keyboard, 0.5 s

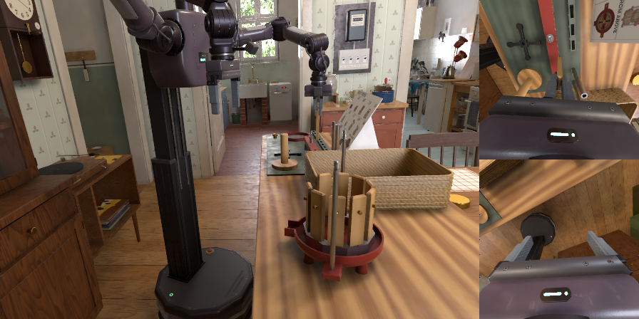R -43 110 818, 0 100 0, -42 0 -91, 110. L 328 227 1285, 0 100 0, 95 0 -30, 9. Base. Camera 447, -2 31 95, 100 6 0

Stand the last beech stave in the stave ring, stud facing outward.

L> a94 f16 s97 e7 x9
